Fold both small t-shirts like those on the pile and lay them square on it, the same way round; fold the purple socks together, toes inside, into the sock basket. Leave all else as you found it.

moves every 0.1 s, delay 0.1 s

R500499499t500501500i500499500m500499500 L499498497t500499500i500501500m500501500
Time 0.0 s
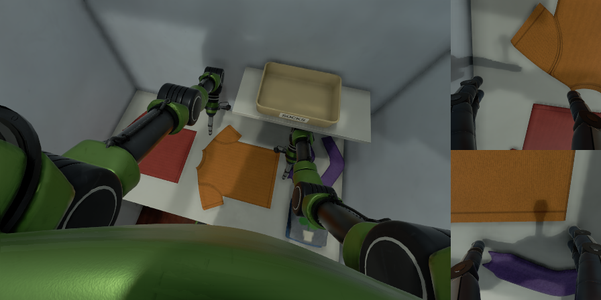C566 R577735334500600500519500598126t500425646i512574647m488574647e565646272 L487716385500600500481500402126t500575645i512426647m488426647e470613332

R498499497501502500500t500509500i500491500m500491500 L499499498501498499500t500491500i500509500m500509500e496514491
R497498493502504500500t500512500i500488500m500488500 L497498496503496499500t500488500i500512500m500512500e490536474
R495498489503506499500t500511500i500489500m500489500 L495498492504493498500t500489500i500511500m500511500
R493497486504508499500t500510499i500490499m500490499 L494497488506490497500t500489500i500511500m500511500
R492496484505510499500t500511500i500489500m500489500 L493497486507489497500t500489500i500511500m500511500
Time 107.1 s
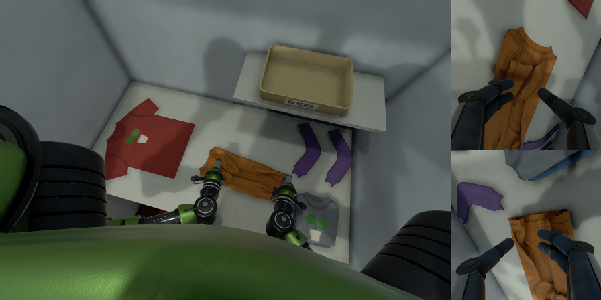C566 R559703298513589545453545424036t500473645i512526647m488526647e589636192 L494700312512587548508451587036t500527645i512474647m488474646e406642245

R496482496486505507500 L491486499488494499500
R497484497488505506500 L492487500489494500500
R498486498490504505500 L493489501491495500500
R498491499493503504500
R499495500 L498496501497498500500
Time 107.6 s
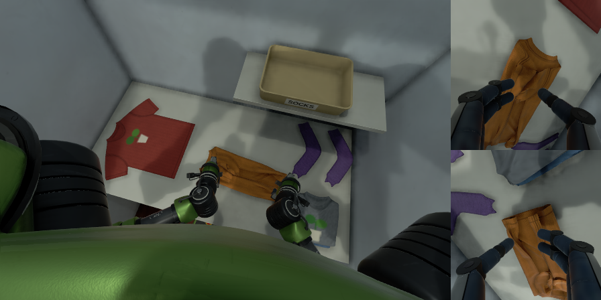C566 R558696296507596527444527422036t500473645i512526647m488526647e582638190 L491695311509594534500466594036t500527645i512474647m488474646e408642239

hold
hold
hold
R500500501499504500500 L499500501498500500500
R500500502499508501500 L498500502495501501500
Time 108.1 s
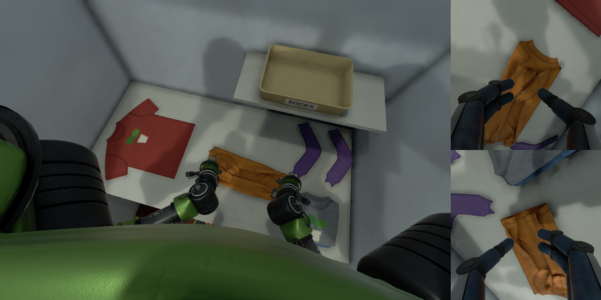C566 R557696296506597525442524422036t500473645i512526647m488526647e581638191 L491694311509594532499468595036t500527645i512474647m488474646e409642238

R499500504498513502500 L498501503492502502500
R498501505497515503500 L498501504490502502500
R498502505497518503500 L498501505489502502500
R498503506496519504500 L498501506487502502500
R498504506496521504500 L497503507486503502500
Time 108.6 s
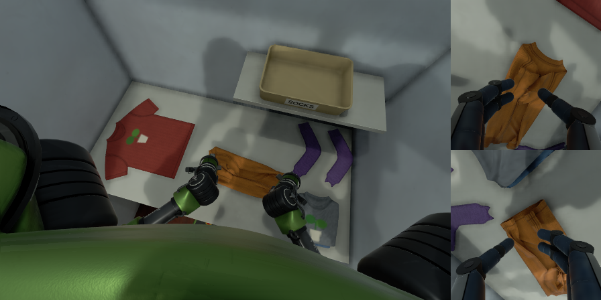C566 R557696297507597521428520433036t500473646i512526647m488526647e579641196 L490695312507598521502479598036t500527645i512474647m488474646e414643235

R499505506496522504500 L497504508486503503500
R499506507495523504500 L497506509485503503500
R499507507495524504500 L497507510485503503500
R499508507495525504500 L496508510484503503500
R499510507495525504500 L496509510484503503500
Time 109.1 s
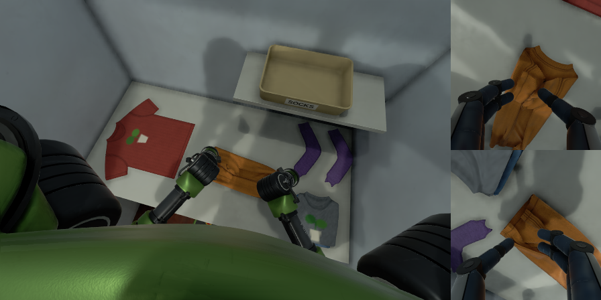C566 R556699300507599512408511461036t500473645i512526647m488526647e572648208 L488698315503600498507502600036t500527645i512474647m488474646e429648235

R500511507495525505500 L496510511484503503500
R500512506495524505500 L496511511484503503500
R500513506495524505500 L496512511484503503500
R500513505496523504500 L496513511485503503500
R501514505496523503500 L496514511485503503500
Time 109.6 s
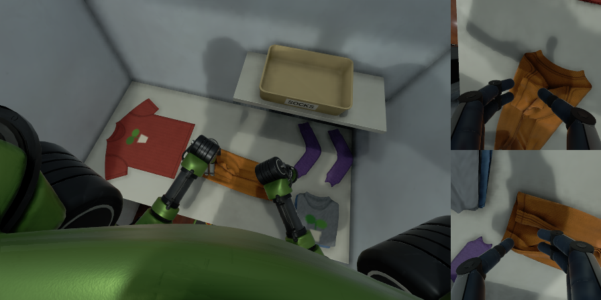C566 R556704302502600504400503494036t500473645i512526647m488526647e565651217 L487702319498597476510524596036t500527645i512474647m488474646e440652243

R501515505497522503500 L496514510487503503500
R501518504498520502500 L496516509490502502500
R501521503499518501500 L497519508494501501500
R500522502499516500500 L497522507
R500521502500514500500 L497523506
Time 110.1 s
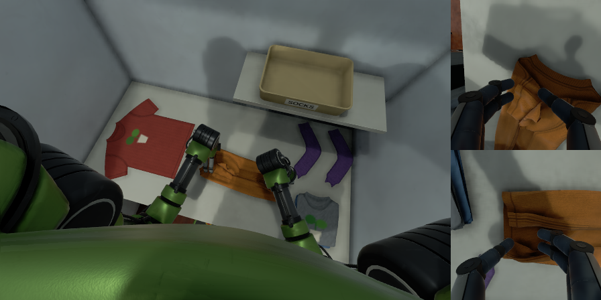C566 R557712304501600501402500521036t500473645i512526647m488526647e562653224 L485709323495593463512538592036t500527645i512474647m488474646e446653251

R500515501500510500500 L497517504
hold
hold
hold
hold
hold
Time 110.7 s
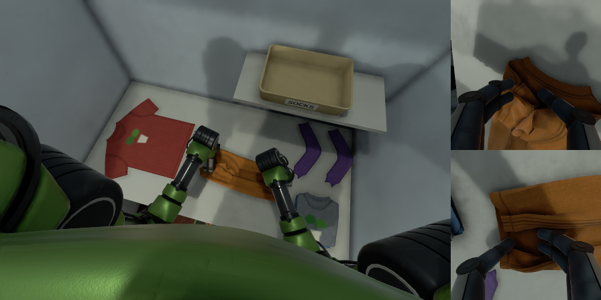C566 R557716304501600500405500530036t500473645i512526647m488526647e561653226 L484714324495593463512537592036t500527645i512474647m488474646e446653252

R500503498 L501503499
R500506498 L501505499
R500507498 L501506499
R500506498 L500505499
hold
R500502499
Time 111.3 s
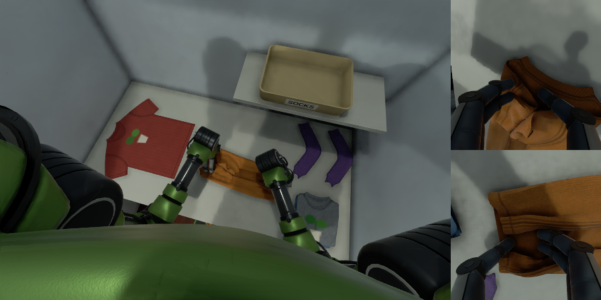C566 R557718304501600500405500530036t500473645i512526647m488526647e561653226 L485716324495593463512537592036t500527645i512474647m488474646e446653252

hold
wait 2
R500500502500497500500 L499501495500498500500
R501501505500494500500 L497501491500495500500
R502501509500491500500 L495501486499492500500t500501501
R502501512500490500500m500501500 L494501484499490500500t500502501
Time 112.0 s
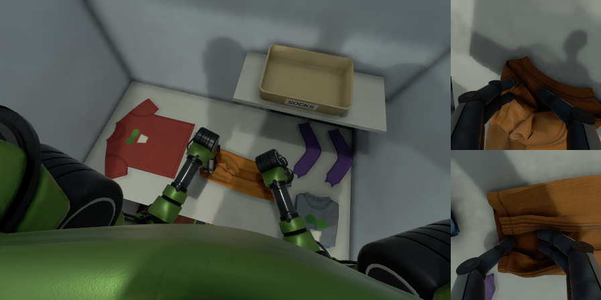C566 R557718305500600500404500527036t500473645i512526646m488526647e561653226 L485716323496593463510537592035t500526645i512474647m488474646e446653251

R501501514500488500500 L494501481499489500500
R501501516500487499500 L494501480500488500500
R500500517500485499500 L495501478500487501500
R499500518501485500500 L495501477499486500500
R498501519501484500500 L496501476499486500500
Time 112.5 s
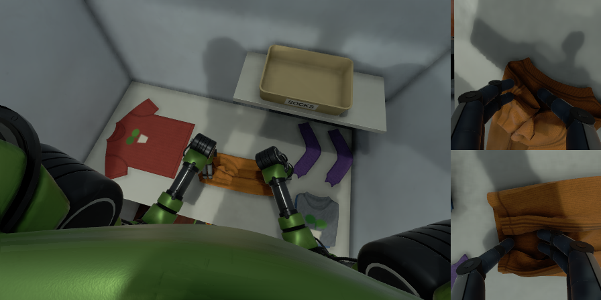C566 R558718311500600500400500509036t500473645i512526646m488525646e560653230 L482716316502593463494537593036t500526646i512474647m488474646e442652243

R498501520501484500500 L497502475499486500500
R497500520500484499500i500501501m500502501 L498502475499485500500t500503501
R496500520500484499500 L499502475499485500500
R495501519500484500500 L500501476499486500500t500503500
R494501518501484500500 L501502477499486500500
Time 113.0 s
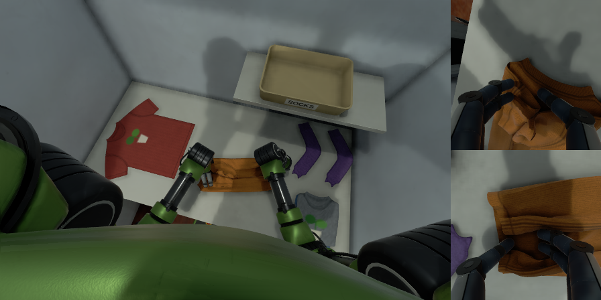C566 R556718319500600500401500487036t500473645i512526647m488526647e559654234 L482716307510593464476537590036t500527646i512474647m488474646e437650236

R493501517501486500500 L501502479499487500500
R493501515501487500500 L502502481499488500500
R493501513500489500500 L502501483499490500500
R494501511500490500500 L502501485499491500500
Lt500502501
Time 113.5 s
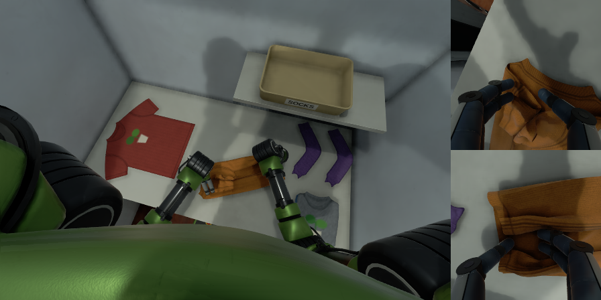C566 R554718325500600500404500470036t500473645i512526647m488526647e559654236 L483716300515593466463537585037t500528645i512474647m488474646e433649233

R498501504
hold
Lt500501501
hold
L500502498
R499501501501498499500m500501500 L501502496500499500500
R497501504501496499500m500501500 L502502493500496500500
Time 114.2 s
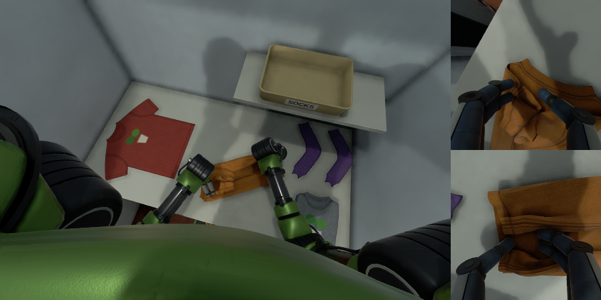C566 R553718327500600500406500465036t500473645i512526647m488526647e558654237 L483716298516593467458537583036t500527646i512474647m488474646e431648232

R495501507500493500500m500501500 L503501489500494500500
R493501510500491500500i500501500m500500501 L504501487499492500500
R492501511500489500500m500500501 L504501485499490500500
R490501513501488500500m500499500 L505502484499489500500
R489501514501487500500m500501500 L506502483499488500500
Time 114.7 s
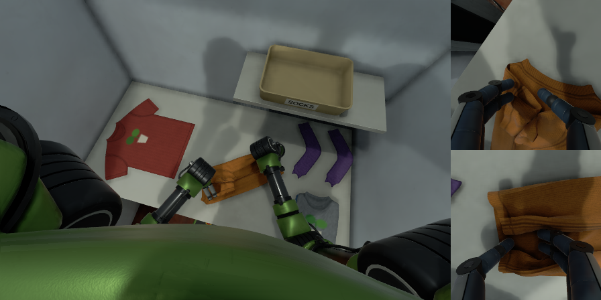C566 R552718330500600500410500457036t500473645i512526647m488526647e558654239 L484716295519593468452537580036t500527646i512474647m488474646e428647232

R488501515501486500500m500501500 L507501482499488499500
R486501515500485500500 L508501481499487499500
R485501515500485500500m500501500 L509501481499486499500
R483501515500484500500 L511502481500485500500
R482500515501484500500 L512502482500485500500
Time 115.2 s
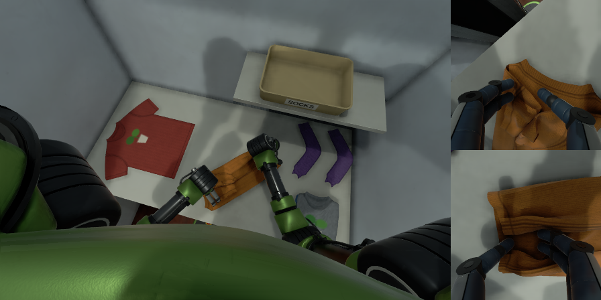C566 R546718336500600500421500438036t500473645i512526646m488525646e557654243 L487716288525593472438537569036t500527646i512474647m488474646e422646233

R482501514501483500500 L513502482499485500500
R481501514501483500500m500502500 L513501482499485499500
R480501513500483500500 L514501482499485499500
R478500513500483500500 L515501483499485500500
R478500511500483500500 L516502485499485500500
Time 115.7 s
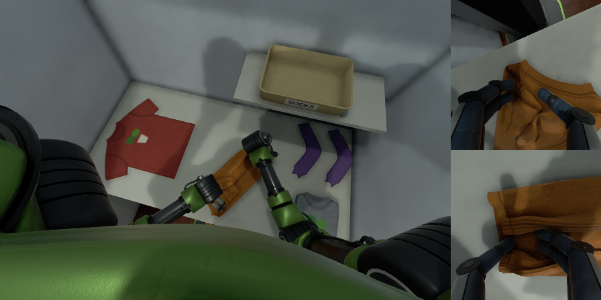C566 R539718342500600500437500422036t500473645i512526646m488526646e555653247 L493716281530593478425537555036t500527646i512474647m488474646e417646238

R478500511501483500500 L516502487499485500500
R478501510501484500500m500500501 L516501487499485499500
R479501508501484500500 L516501488499485499500
R479501507500485501500i500500501 L516501489500486499500
R480501506500486501500 L516502491500487499500t500502500
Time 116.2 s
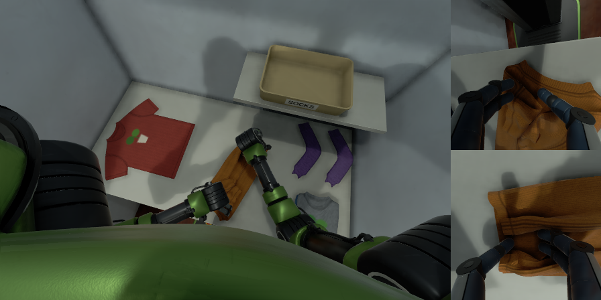C566 R530718346500600500457500410036t500473645i512526646m488526647e553653250 L499716276534593485415537538036t500527646i512474647m488474646e417647244

R481501505500487500500 L515502492499488500500
R482501504501488500500i500501500 L514501493499489500500
R483501503501489500500i500501500 L512501494499490500500
R485501502501490501500 L511501495500491500500t500502501
R489501501500492500500 L509501496500493499500
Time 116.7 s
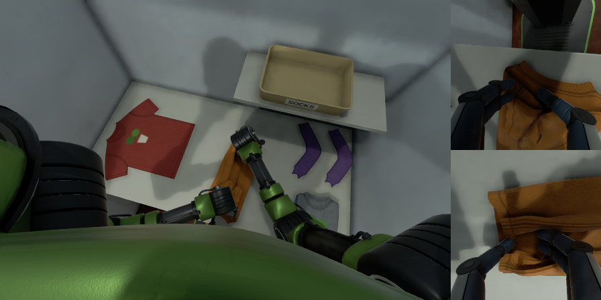C566 R522718348500600500473500404036t500473645i512526647m488526647e552652253 L504716274536593490410537524036t500527645i512474647m488474646e419648248

R493501500
R497501499500498500500
Rm500501500
hold
hold
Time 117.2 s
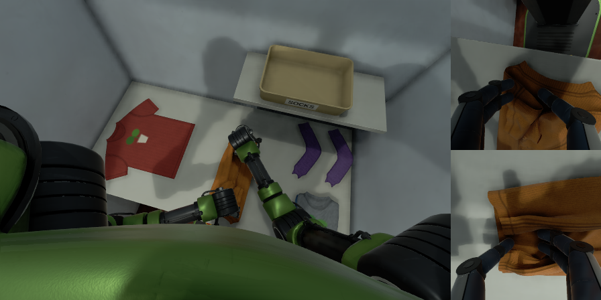C566 R520718349500600500479500402036t500473645i512526647m488526647e551652253 L506716273536593492409537519036t500527645i512474647m488474646e420648249

R500498499 L501499499
R500492499e500492499 L501493499e501492500
R500483499e500483499 L501484499e501483500
R501473500e500475499 L501473499e501475500
R501467499i500499500e500472499 L501468499t500499500e500472500
R501466499m500499500e500472499 L501467499e500472500
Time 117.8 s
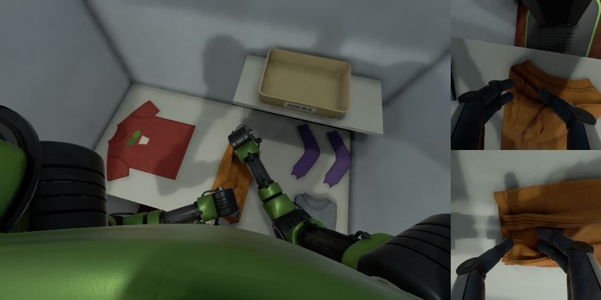C566 R520717348500600500479500402036t500473645i512526647m488526647e551652253 L506715273537593492409538519038t500529646i512474647m488474646e420648249

R501470499e500472500 L500470499e500472500
R500472499e500472500 L500472499e501472500
R500476500e500472500 L500476499e501472500
R500482499e500476500 L500483499e501477500
hold
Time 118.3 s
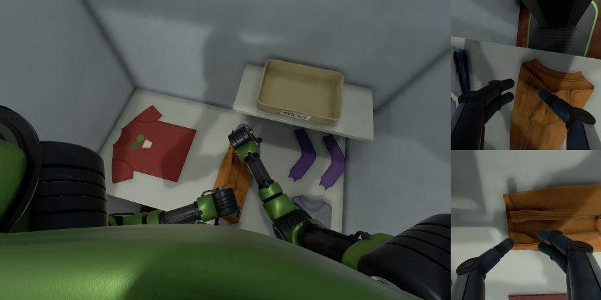C566 R520717349500600500479500402036t500473645i512526647m488526647e551652253 L506715273537593492409538519037t500528646i512474647m488474646e420648249

hold
hold
hold
R502499495501501500500 L497499501501503502500
R505499491 L494499503503506503500
R507499486501502500500 L491499505504510504500
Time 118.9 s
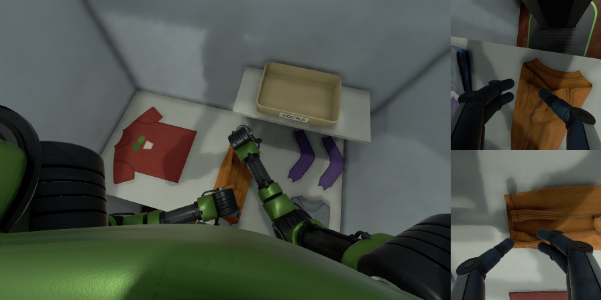C566 R520718348500600501478500402036t500473645i512526647m488526647e552652251 L506716273536593492409537521037t500528646i512474647m488474646e420648249

R508499484501502500500 L489499506505512505500
R509499482501503500500 L487499507506514505500
R510499480501503500500 L486498507507515506500
R510499478501503500500 L486499507508516506500
R510499477501503500500 L486499507508517507500
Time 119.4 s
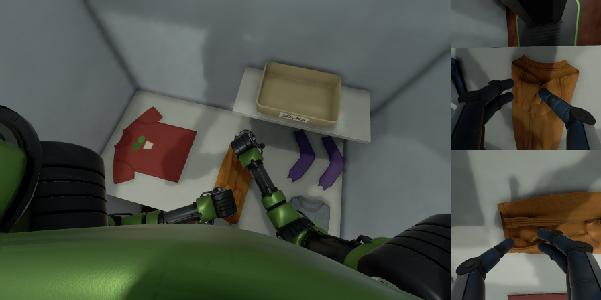C566 R524718342500600502475502403036t500473645i512526647m488526647e555653244 L500716276528596493413529539037t500528646i512474647m488474646e418648249

R510499476501503499500 L485499507508518507500
R509499475501503499500 L485499507508519508500
R509499474502504499500 L485499507509519508500
R508499473502504500500 L486499506509520508500
R507499472502504500500 L486499505509520508500
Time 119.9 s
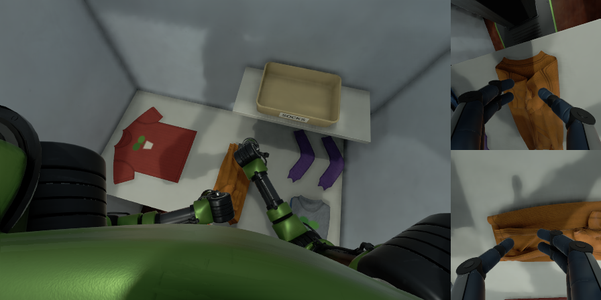C566 R527718332501600504470504405036t500473646i512526647m488526647e560654235 L494716280517599498424514563037t500528646i512474647m488474646e415647250

R506499472501504500500 L487500504509521508500
R505500472500504501500 L488500503508521507500
R505500472500503502500 L489500502507522505500
R504500472499503503500 L489501501504523503500
R503500471499503503500 L490501501502523501500
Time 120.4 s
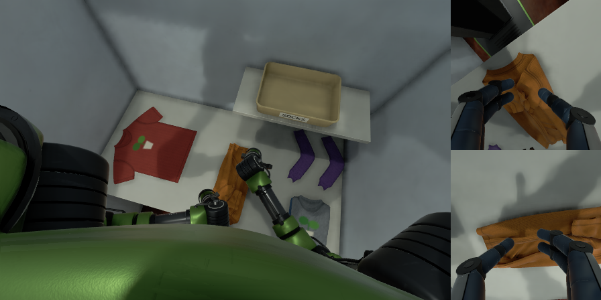C566 R530718321500600505465505406036t500473645i512526647m488526647e565653225 L489716282508600505445500584037t500528646i512474647m488474646e409644253

R502500472499503503500 L491502500500523500500
R502500472499503504500 L491503500499522499500
R502500473499503504500 L492504500499522499500
R502500474499503504500 L492504499499521499500
R501500476499503503500 L493504499499520499500
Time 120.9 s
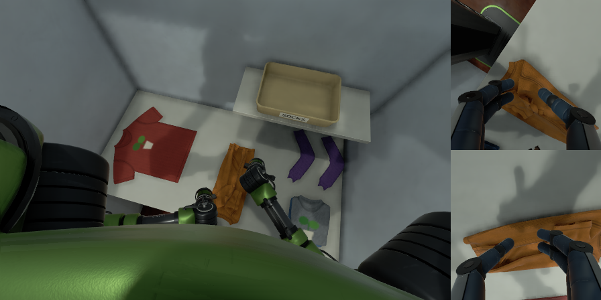C566 R530718310495600504461502408036t500473645i512526647m488526647e571651217 L485717282509600502474500597037t500528646i512474647m488474646e402640251

R501501477499503503500 L494504498499519499500
R500501479 L495504498500518500500
R499501479499502503500 L496504498500517500500
R499500482 L497503498500515500500
R499500484500502502500 L498503498500512499500
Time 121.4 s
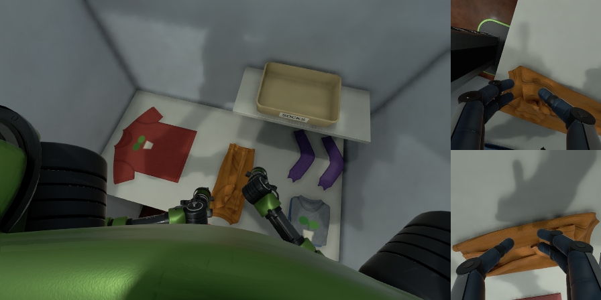C566 R530718301491600503458499409036t500473645i512526647m488526647e576649212 L483719282509600499500501600037t500528646i512474647m488474646e397637247

R499500489 L499502498500508499500
R500500494500501501500
hold
hold
hold
